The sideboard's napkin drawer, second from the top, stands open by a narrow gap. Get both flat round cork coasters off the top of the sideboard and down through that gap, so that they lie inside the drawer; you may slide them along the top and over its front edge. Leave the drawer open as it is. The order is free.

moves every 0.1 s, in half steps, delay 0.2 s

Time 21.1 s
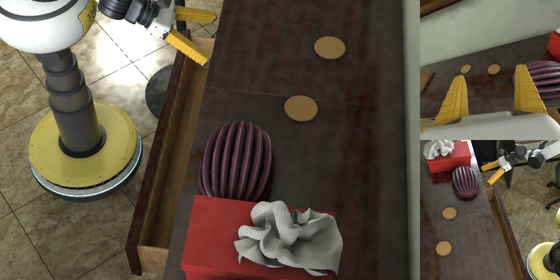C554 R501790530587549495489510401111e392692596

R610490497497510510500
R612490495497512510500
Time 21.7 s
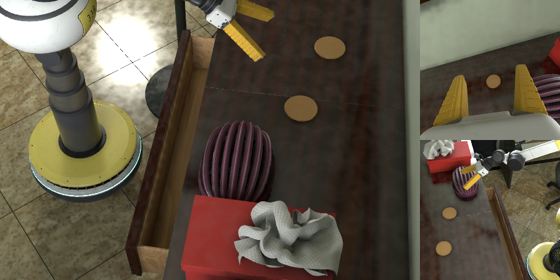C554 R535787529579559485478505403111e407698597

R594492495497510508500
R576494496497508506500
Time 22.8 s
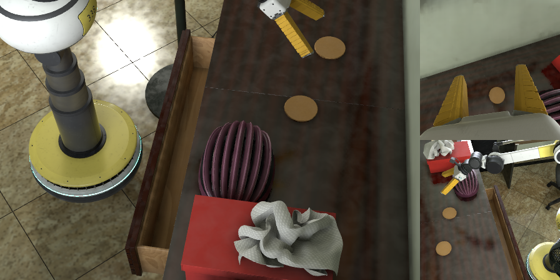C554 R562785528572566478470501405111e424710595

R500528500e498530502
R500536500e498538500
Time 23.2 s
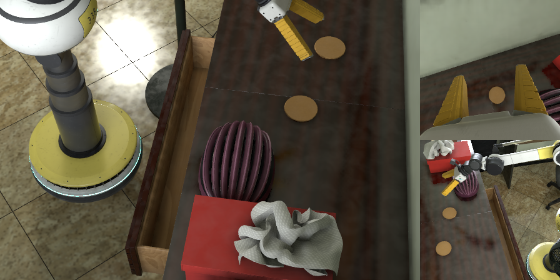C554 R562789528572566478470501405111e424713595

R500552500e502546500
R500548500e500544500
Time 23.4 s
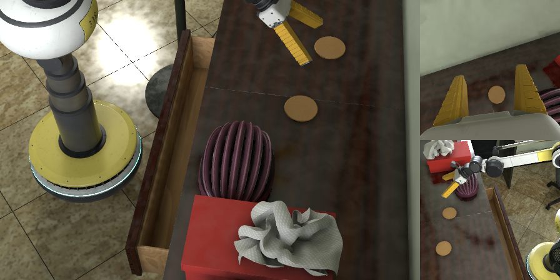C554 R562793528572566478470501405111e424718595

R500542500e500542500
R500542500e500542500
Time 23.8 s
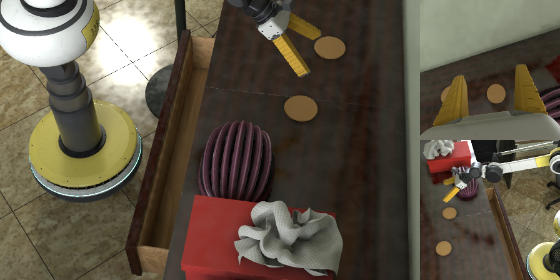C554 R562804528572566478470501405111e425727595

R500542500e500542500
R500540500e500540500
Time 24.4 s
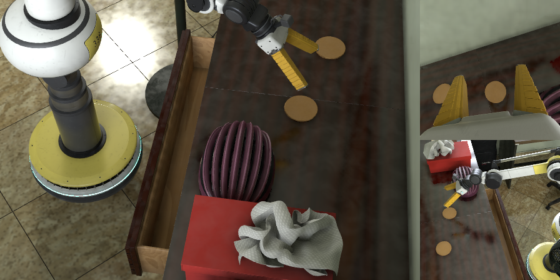C554 R562816528572566478470501405111e425740595

R500542500e500542500
R500540500e500542500
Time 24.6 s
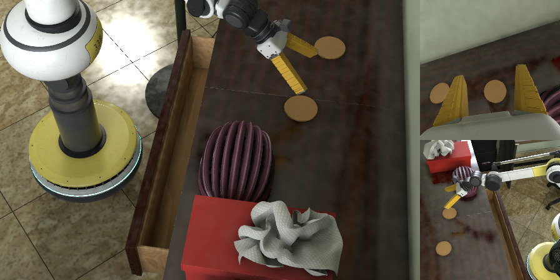C554 R562821528572566478470501405111e425744595

R500540500e500542500
R498544500e500542500
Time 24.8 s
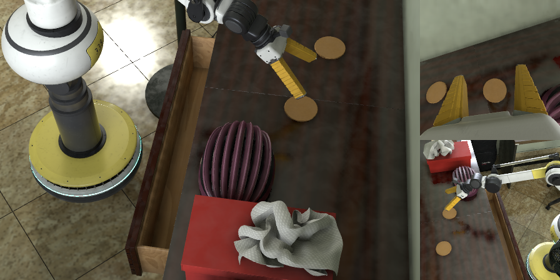C554 R562824528572566478470501405111e425749595

R500544500e500542500
R500542500e500540500
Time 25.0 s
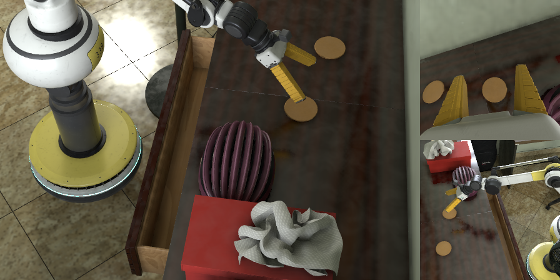C554 R562829528572566478470501405111e425753595

R500540500e500540500
R500542500e500542500
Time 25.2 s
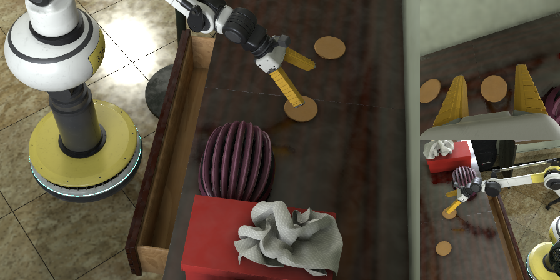C554 R562834528572566478470501405111e425757595

R500540500e500542502
R500542500e500542500
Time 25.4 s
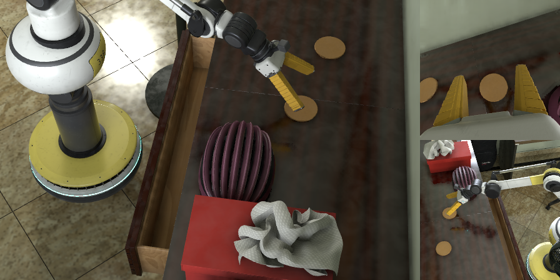C554 R562838528572566478470501405111e425761595

R500540500e500542500
R500538500e498542502
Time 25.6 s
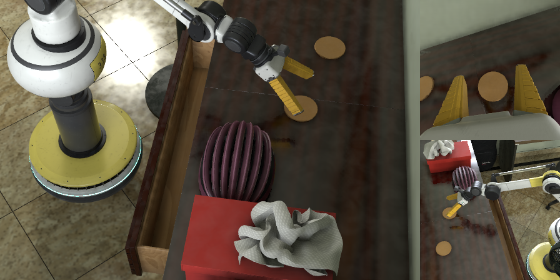C554 R562842528572566478470501405111e425766595

R500530500e496540502
R500522500e498530502
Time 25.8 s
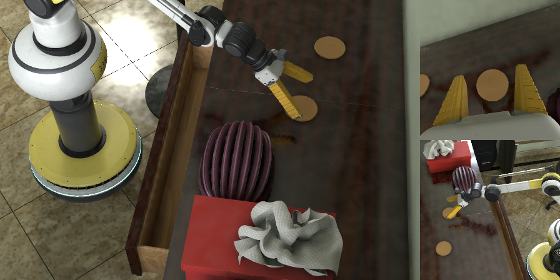C554 R562846528572566478470501405111e425770595

R500512500e500514502
hold
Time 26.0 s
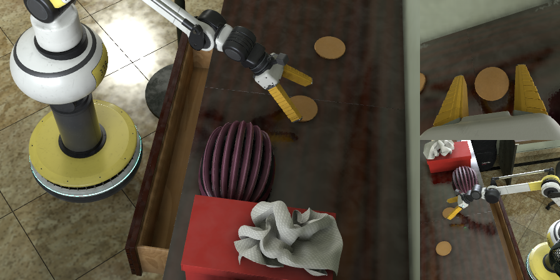C554 R562849528572566478470501405111e424774595

hold
hold
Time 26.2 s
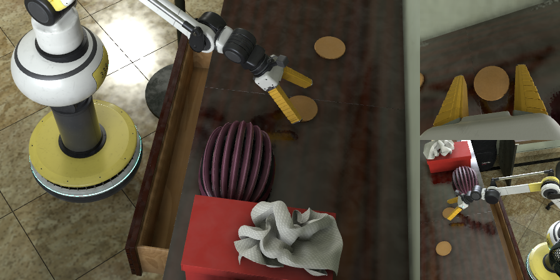C554 R562851528572566478470501405111e424776595

hold
hold
R498510502
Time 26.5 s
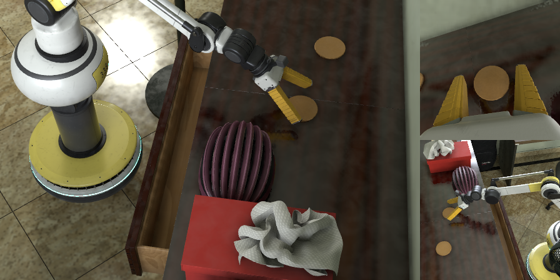C554 R562851528572566478470501405111e424776595

R497518506
R499522506
R500520502
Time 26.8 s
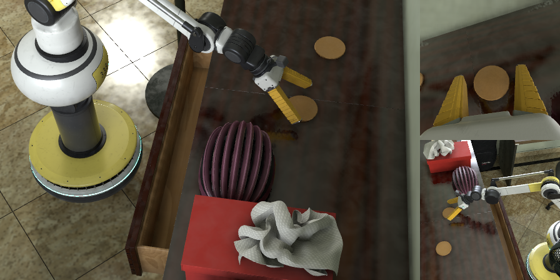C554 R562852528572566478470501405111e424776595

R500514500
hold
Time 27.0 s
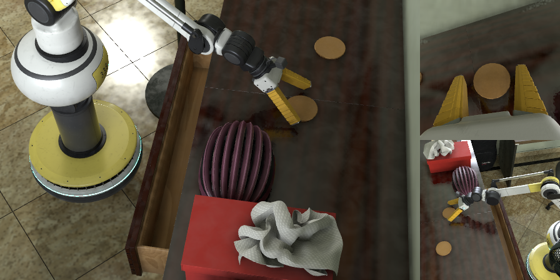C554 R562854529572566478470501405111e425776595

hold
R500500500498500500471
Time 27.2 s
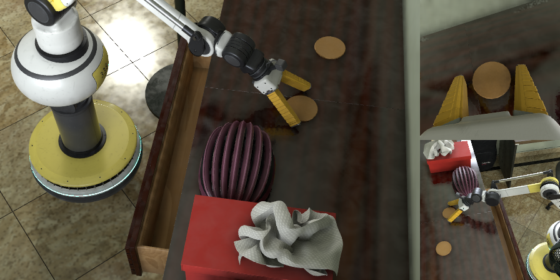C554 R562856529572566478470501405111e425777595

hold
hold
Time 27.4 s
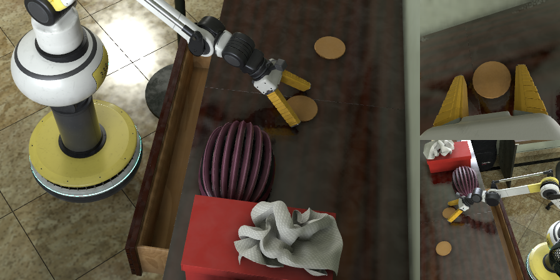C554 R562856529572566478470500405111e425777595

hold
hold
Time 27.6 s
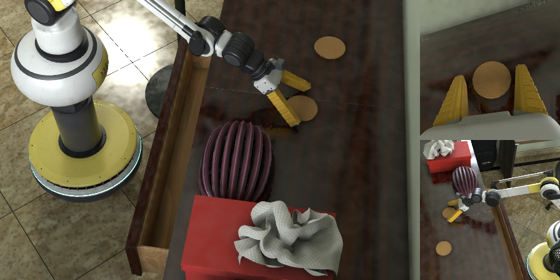C554 R562856529572566477470500405111e425777595

hold
hold
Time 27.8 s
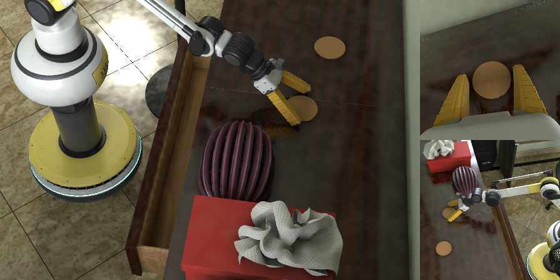C554 R562856529572566477470500405091e425777595

hold
R500498500502500500492
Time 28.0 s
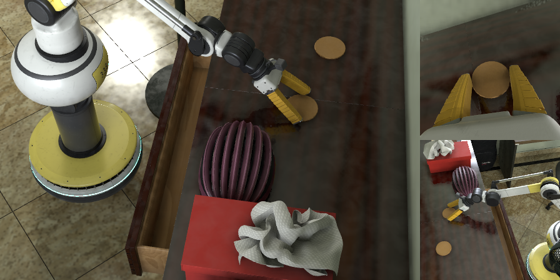C554 R562856529572566477470500405089e425777595

R500490500
R500480500500500500504
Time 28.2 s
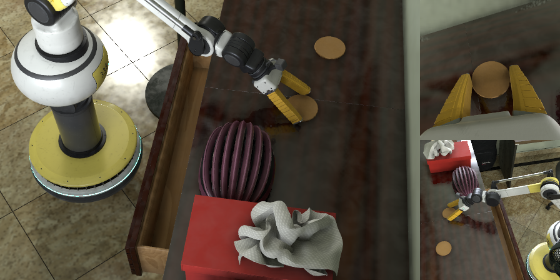C554 R562856529572566477470500405088e425777595

R500468500
R500464500
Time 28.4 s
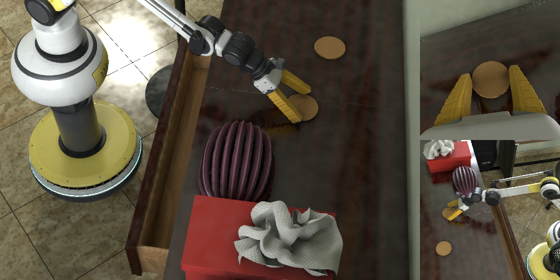C554 R562854529572566478470500405088e425777595

R500474500
hold
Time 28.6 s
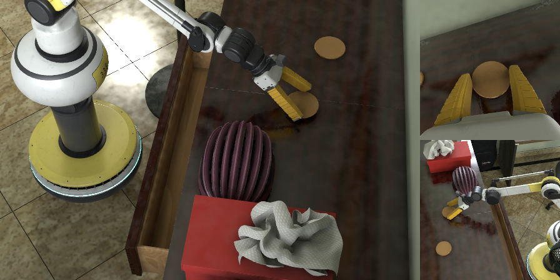C554 R562852529572566478470500405088e424776596

hold
hold
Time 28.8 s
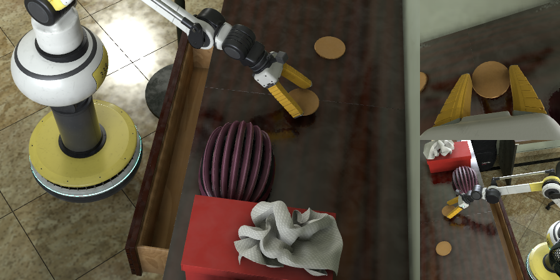C554 R561849529571566478470500405088e423775596

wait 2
R479496506
R453492513
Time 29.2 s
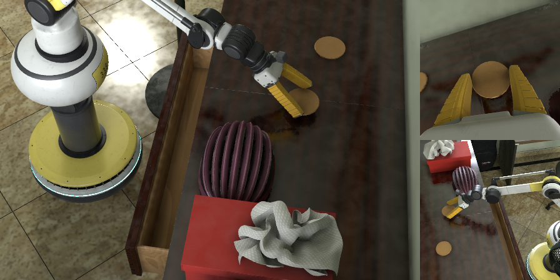C554 R562849529572566478470500405088e423775596

R422486520500502502500
R402484524500504504500
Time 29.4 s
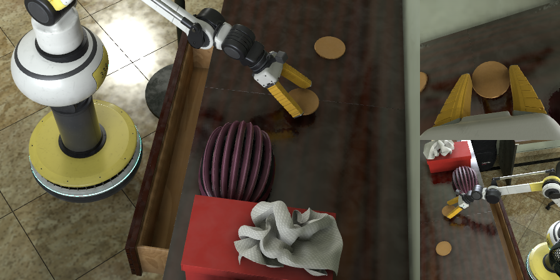C554 R560849529572566478470500405088e422774597

R390486525502504504500
R385488520502506504500
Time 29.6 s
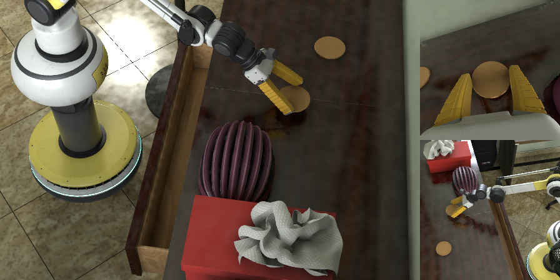C554 R553847531572566477470500405088e417769599

R385492514502506504500
R385492512502508504500
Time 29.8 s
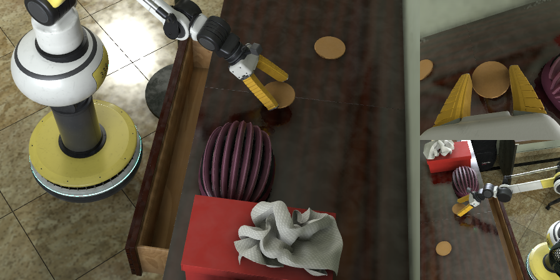C554 R542845534571566476468500405088e409763603

R384494508501508506500
R384496504501510506500
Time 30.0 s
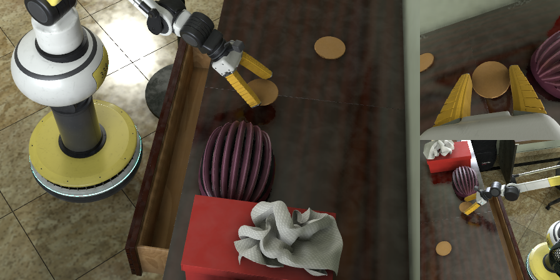C554 R530845535570567475466500406088e400758606

R382498502503512506500
R385500499503512506500
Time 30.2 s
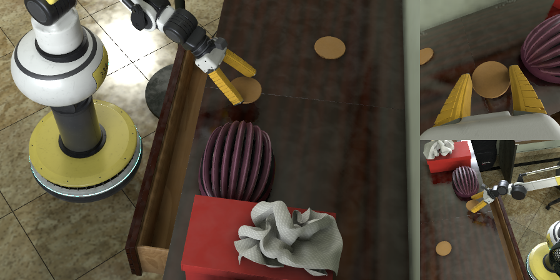C554 R518844536568568473463500407088e393755610

R385506493503512508500
R386512489503514508500
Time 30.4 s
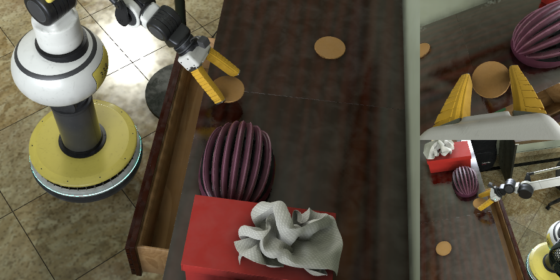C554 R506843536566569471460500408088e385752615

R390522485505516510500
R395532478505518510500
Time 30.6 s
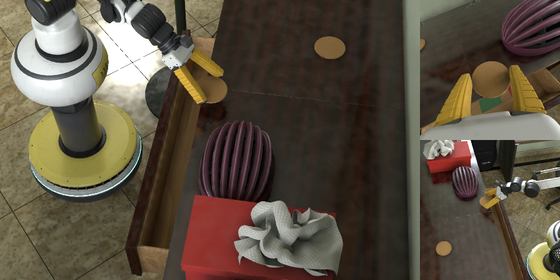C554 R494844536564570469456500410088e378751619

R402550466505520512500
R417564458507520513500
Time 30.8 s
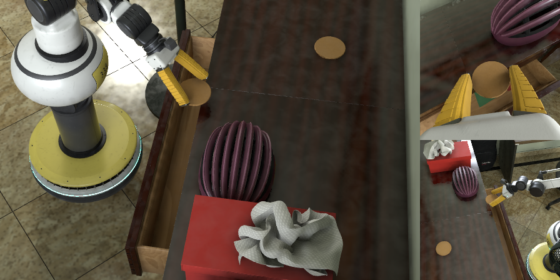C554 R483846535561572467451501413088e373750623

R440582448510518515500
R462590442510514517500
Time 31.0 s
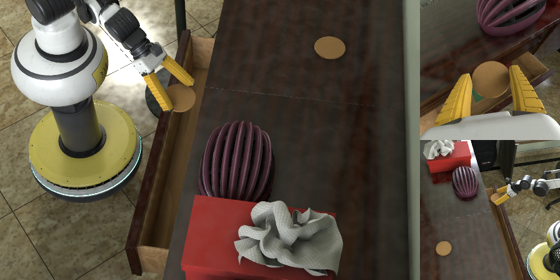C554 R472850532556575464446501416088e372750624

R484598437510512517500
R496600440512510515500
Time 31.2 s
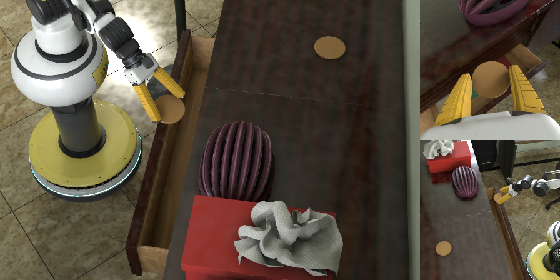C554 R465858527551578463441501420088e375750619

R505600445511508513500
R509602447509506513500
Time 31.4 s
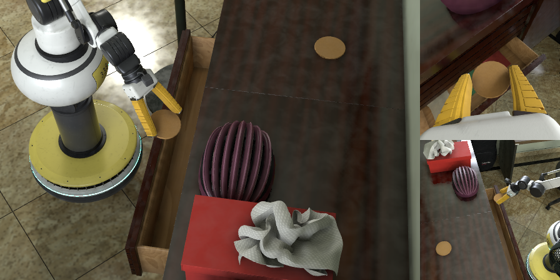C554 R463868520545582464437500422088e382752610

R513602452509504513500
R516602458509502511500
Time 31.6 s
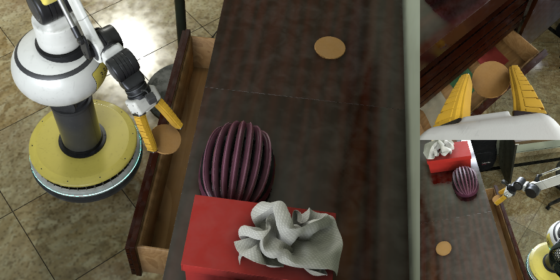C554 R464879514541585466435501424088e389756600

R518606464509502511500
R523608472507500509500
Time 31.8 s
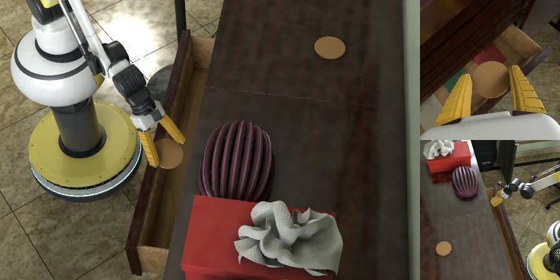C554 R465890509537587468434500425088e396762590

R530608481507498507500
R533606489507496507500
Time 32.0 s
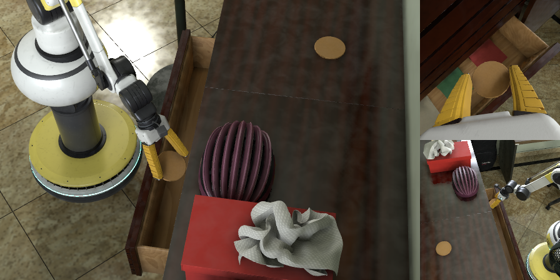C554 R467900506533590471434500425088e402769582

R529606493507496507500
R526604495507498507500
